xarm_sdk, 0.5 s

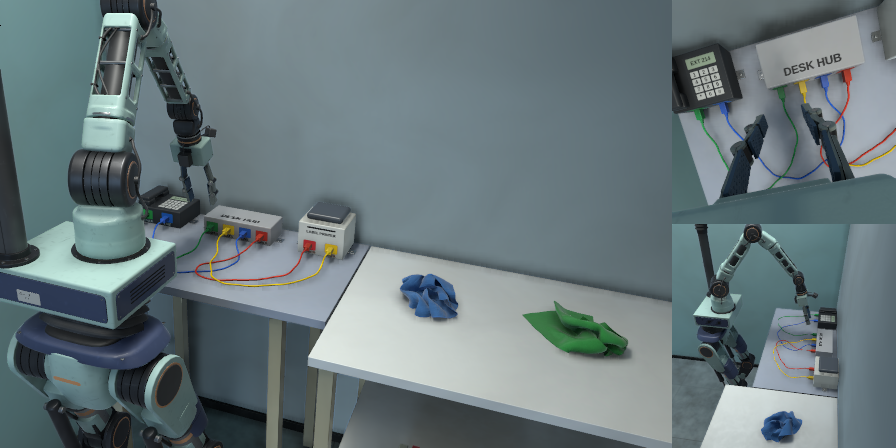R 546 81 154, 27 -1 -96, 1 -100 2, 60. Base. Camera -880 -702 783, 89 24 -40, 28 -96 7
arm.set_servo_cartesian([545.9, 81.3, 154.0, 179.0, -15.7, 0.8])
arm.set_gripper_position(371)
base.move(0.0, 0.0, 0.0)

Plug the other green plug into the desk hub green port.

arm.set_servo_cartesian([537.9, 81.4, 183.9, 179.5, -15.5, 0.1])
base.move(0.2, 0.0, 0.0)
